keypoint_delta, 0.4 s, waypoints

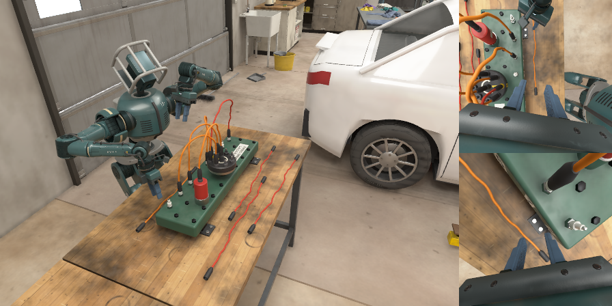R -328 879 1098, 18 98 -12, 65 -21 -73, 36. L -228 633 1327, -19 95 -25, -78 1 63, 36. Base. Camera 990, -1 53 85, 100 2 0

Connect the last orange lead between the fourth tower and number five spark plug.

R504519490428487443446496461 L448635489550505591558511603
